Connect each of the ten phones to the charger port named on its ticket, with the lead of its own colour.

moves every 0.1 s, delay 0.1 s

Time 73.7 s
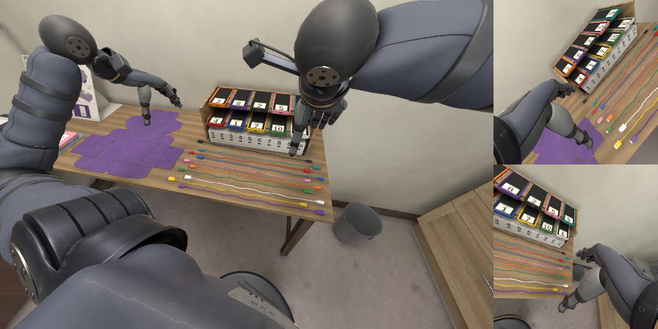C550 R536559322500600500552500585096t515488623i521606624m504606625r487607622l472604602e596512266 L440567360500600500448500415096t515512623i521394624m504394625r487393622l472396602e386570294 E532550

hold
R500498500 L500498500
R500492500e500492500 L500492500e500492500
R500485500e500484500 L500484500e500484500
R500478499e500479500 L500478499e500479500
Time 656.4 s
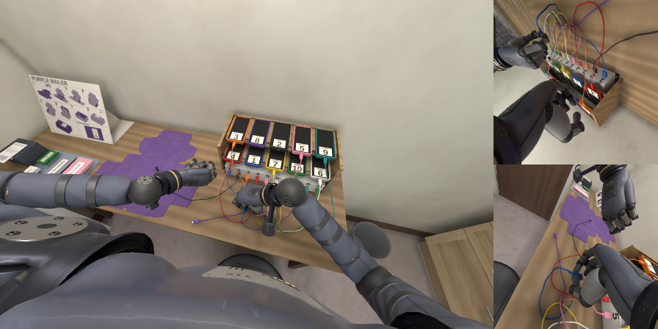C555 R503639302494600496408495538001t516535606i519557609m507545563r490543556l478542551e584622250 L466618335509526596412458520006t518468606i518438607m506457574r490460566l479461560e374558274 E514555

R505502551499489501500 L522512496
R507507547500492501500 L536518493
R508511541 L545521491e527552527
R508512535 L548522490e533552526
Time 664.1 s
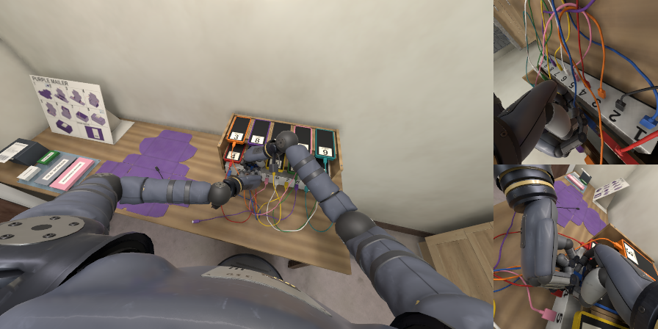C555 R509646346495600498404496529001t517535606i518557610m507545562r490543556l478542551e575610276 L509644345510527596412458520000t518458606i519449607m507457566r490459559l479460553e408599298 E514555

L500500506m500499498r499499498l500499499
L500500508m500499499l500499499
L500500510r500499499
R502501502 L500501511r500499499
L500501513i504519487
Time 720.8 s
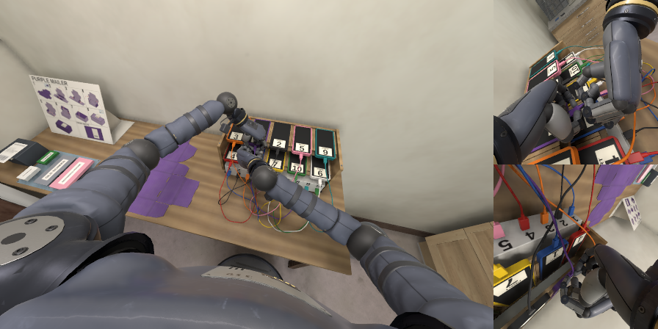C555 R511626356534526590412542520006t517531607i518562608m506544574r490540566l479539560e582614268 L513630360502600493402504518001t520465606i518443608m506455563r490457556l478458551e431588318 E514555

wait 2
R501502503
R501504506
R501503507
R501502505
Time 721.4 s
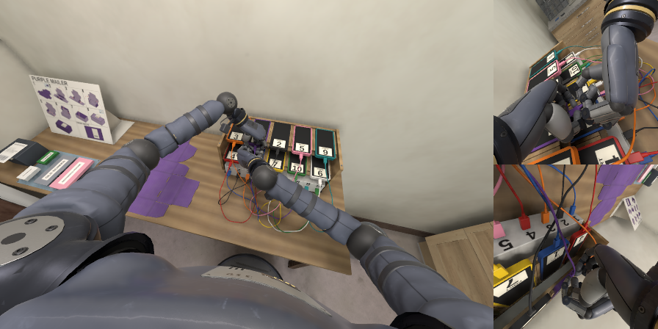C555 R511627356534526590412542520006t517531607i518562608m506544574r490540566l479539560e582613268 L513630360502600493402504518001t520465606i518443608m506455563r490457556l478458551e431588318 E514555

R501501503 Lt500479486
hold
Ri500501500
hold
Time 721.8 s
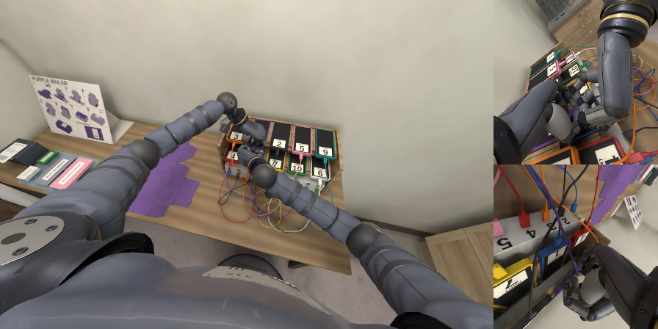C555 R512628358534526590412542520006t517531607i518562608m506544574r490540566l479539560e582613269 L513630360502600493402504518001t519465606i518443608m506455563r490457556l478458551e431588318 E514555

hold
hold
Rt500505499i500495500
R500501500
Rt500504500i500495500
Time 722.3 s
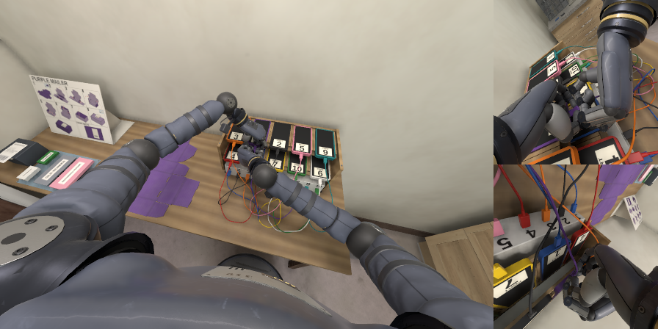C555 R512628358534526590412542520003t517534606i518560608m506544574r490540566l479539560e582613269 L513630360502600493402504518001t519465606i518443609m506455563r490457556l478458551e431588318 E514555

Ri500495500
Ri500495500
Rt500501500i501495500
Rt500502500i501495499
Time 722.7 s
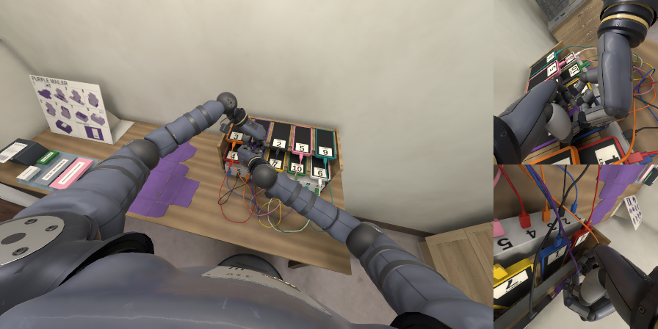C555 R512628358534526590412542520000t517537607i519554608m506544574r490540566l479539560e582613269 L513630360502600493402504518001t519465606i518443609m506455563r490457556l478458551e431588318 E514555

Rt500503500i501495499
Rt500504500i500495499
Rt500505499i500495498
Rt501504497i501496497
Rt502512493i503488492m500500497r500500498l500500498
Rt502519487i504482486r500500497
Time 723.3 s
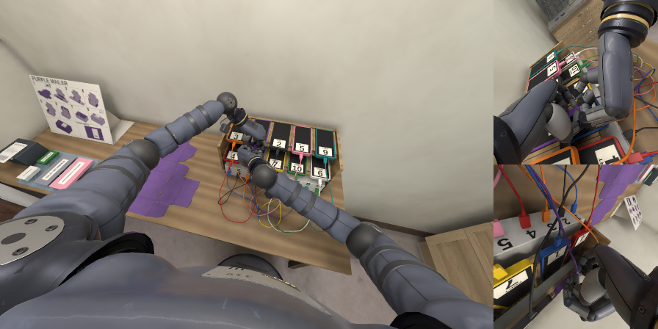C555 R512628358534526590412542520000t518539607i519551608m506544574r490540566l479539560e582613269 L513630360502600493402504518001t519465606i518443609m506455563r490457556l478458551e431588318 E514555

Rt503520485i505481484m500500497r500500497l501500497
R500500501m500500497r500500497
R501500503t503520486m500500497r500500497l501501498
R501500503i504482486m500500497r500500497l500500498
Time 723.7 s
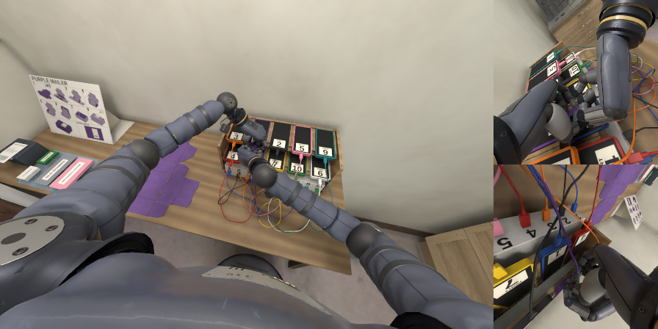C555 R512628359534526590412542520000t518540605i519550607m506544570r490540562l479539556e582613269 L513630360502600493402504518001t519465606i518443609m506455563r490457556l478458551e431588318 E514555

R501500505m500500497r500500497l500500498
R502501505m500500497l500500498
Rm500500497r500501497l500501498
Rm500500497l500501498
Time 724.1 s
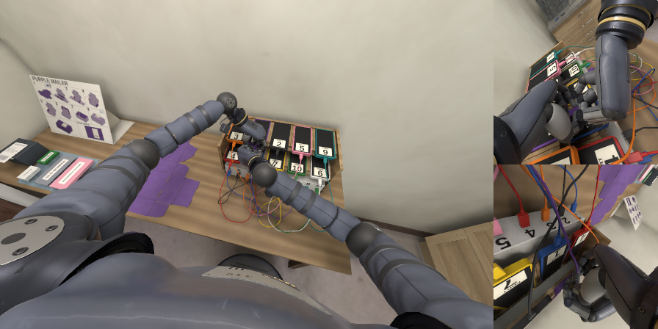C555 R512628359533527591412542520000t518540605i520550606m506544566r490540559l479540554e582613270 L513630360502600493402504518001t518465606i518443609m506455563r490457556l478458551e431588319 E514555

Rm500501498l500501498
Rm500501498r500501499
Rl500501499
Rt503519488r499501499
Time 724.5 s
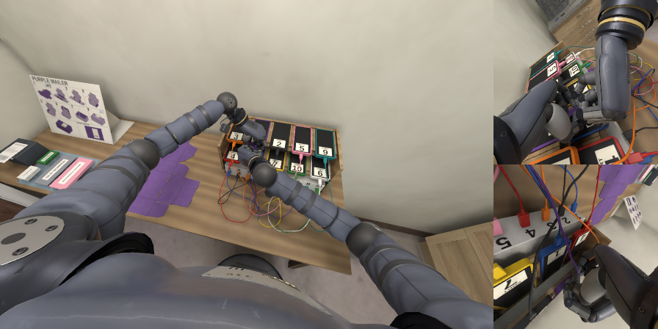C555 R512628359533527590412542520000t518541604i520550606m506545563r490541557l478541551e582613270 L513630360502600493402504518001t518465606i518443609m506455563r490457556l478458551e431588318 E514555

Rr499501499 Lt501479486i505521484
Rr500502499
hold
R502501505
R503501506 L500500502
R504500508
R504501509 L501500503
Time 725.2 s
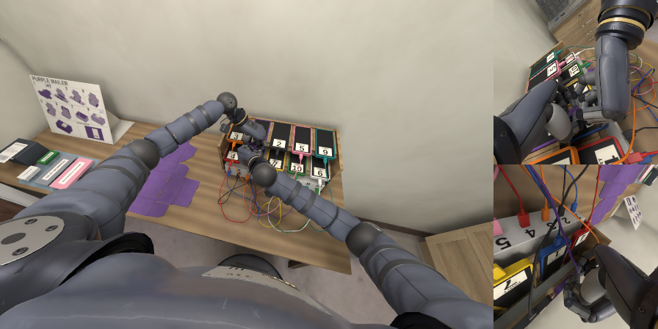C555 R512628360533527590412542520000t518541604i520550606m506545563r490543556l478542551e581613270 L513630360502600493402504518001t518465606i518443609m506455563r490457556l478458551e431588319 E514555

R505501511
R506501512
R506501513i504483488 L501501504
hold
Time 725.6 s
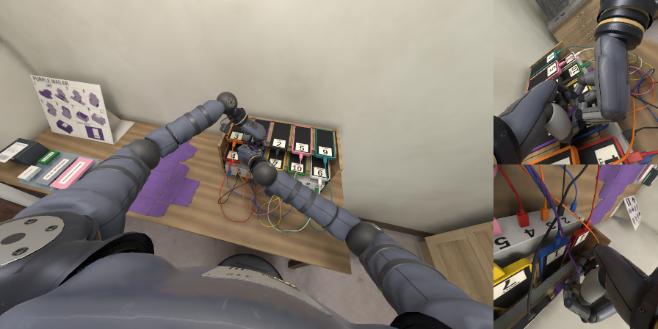C555 R512628360533527591411542520000t518540604i520549605m506545563r490543556l478542551e582613271 L513630361502600493402504518001t517465606i518443609m506455563r490457556l478458551e431588319 E514555

hold
R505501509 L501501503
R504501505
R503502502 L501501502
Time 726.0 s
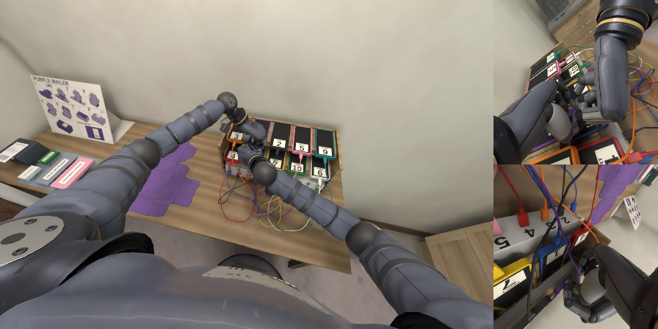C555 R512628361533527591411542520000t518540604i520549605m506545563r490543556l478542551e582613271 L513630361502600493402504518001t517465606i518443609m506455563r490457556l478458551e431588319 E514555

R502502500 L500501501
R501502500
R501502501
hold
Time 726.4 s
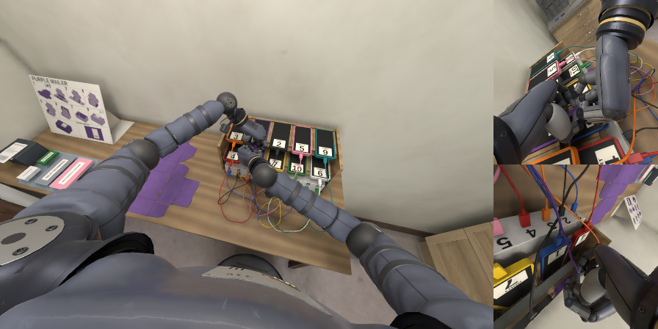C555 R512628359533526590412542520000t517541605i520549606m506545563r490543556l478542551e582613269 L513630360502600493402504518001t518465606i518443609m506455563r490457556l478458551e431588318 E514555

hold
hold
R500501500 L500500500
R500501498 L499500499
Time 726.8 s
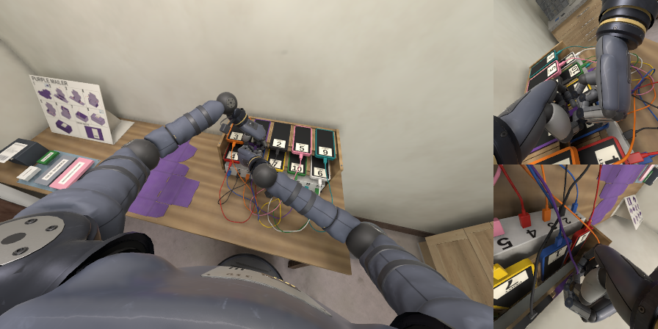C555 R512628359534526590412542520000t517541605i520549606m506545563r490543556l478542551e582613269 L513630360502600493402504518001t518465606i518443609m506455563r490457556l478458551e431588318 E514555

R499501497 L499500498
Ri504482487 L499500497e497497501
R500500498t503516490i503485490
Rt502512493i502489493m500501499r499500499l500500499
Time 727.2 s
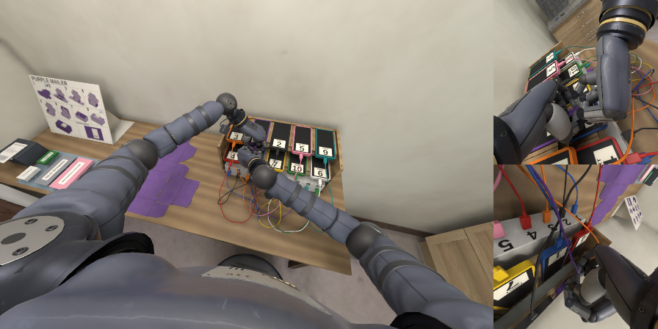C555 R512629358534527590412542520000t517541605i520550606m506545563r490543556l478542551e581614268 L512630359502600493402504518001t517465607i518443609m506455563r490457556l478458551e430587318 E514555

Rt502509495i502491495
hold
Lt501480486
R500500500t502509495m500499501r500500501l501500501
hold
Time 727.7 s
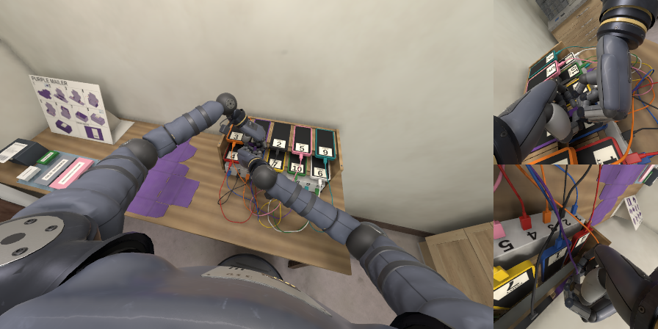C555 R512629358534526590412542520000t517540606i520550607m506546562r489543555l478542550e582614268 L512630359502600493402504518001t517465607i518443609m506455563r490457556l478458551e429587318 E514555

hold
hold
hold
hold
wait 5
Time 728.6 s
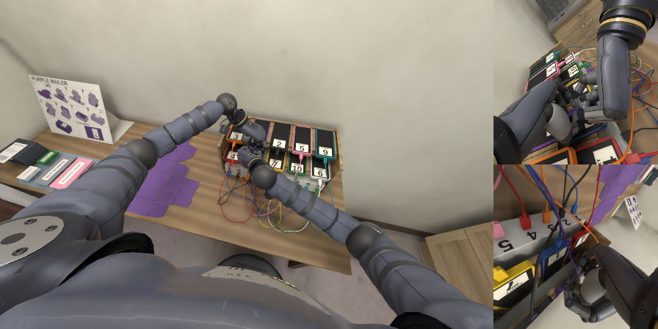C555 R511629358534526590412542520000t517540606i520550607m506545562r490543556l478542551e581614268 L512630359502600493402504518001t517465606i518443609m506455563r490457556l478458551e429587318 E514555

hold
hold
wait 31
R500500501 L500499501
hold
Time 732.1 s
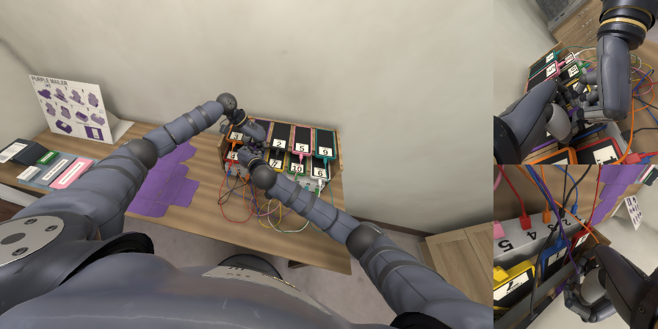C555 R511629358534526590412542521000t517540606i520550607m506545562r490543556l478542551e581614268 L512630359502600493402504518001t517465606i518443609m506455563r490457556l478458551e430587318 E514555

R499500501
hold
R500500500
hold
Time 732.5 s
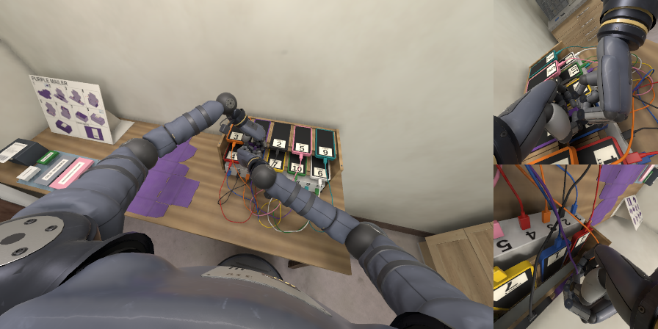C555 R511629358534526590412542521000t517540606i520550607m506545562r490543556l478542551e581613269 L512630359502600493402504518001t516465606i518443609m506455563r490457556l478458551e430587318 E514555

hold
hold
R501500500
hold
hold
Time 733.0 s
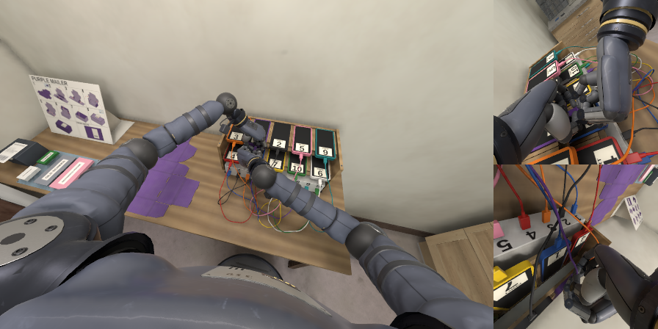C555 R511629358534526590412542520000t517540606i520550607m506545562r490543556l478542551e581613269 L512630359502600493402504518001t516465606i518443609m506455563r490457556l478458551e430587318 E514555

hold
hold
hold
hold
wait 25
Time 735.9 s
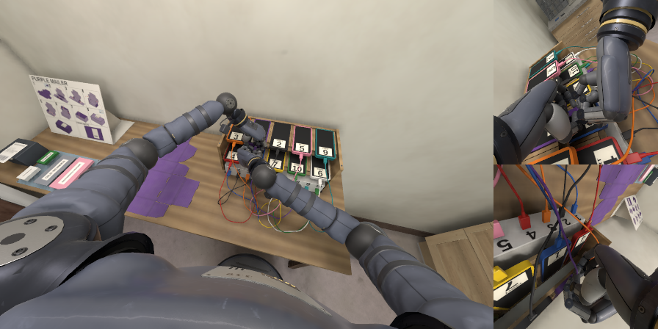C555 R511629358534526590412542521000t517540606i520550607m506545562r490543556l478542551e581613269 L512630359502600493402504518001t516465606i518443609m506455563r490457556l478458551e430587318 E514555

hold
hold
hold
Lt503480487i505521483
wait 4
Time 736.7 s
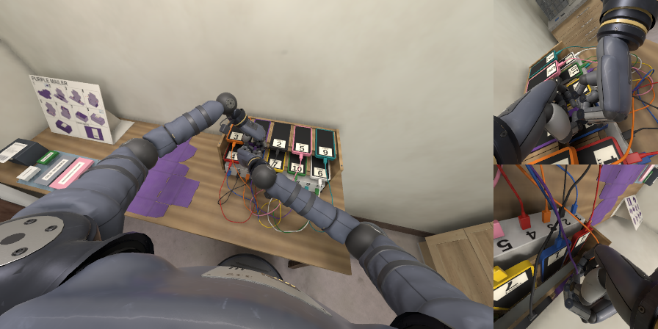C555 R511629358534526590412542521000t517540606i520550607m506545562r490543556l478542551e581613269 L512630359502600493402504518001t516465607i519443609m506455563r490457556l478458551e430587318 E514555

hold
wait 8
L500499500
hold
R501500501 L501499501
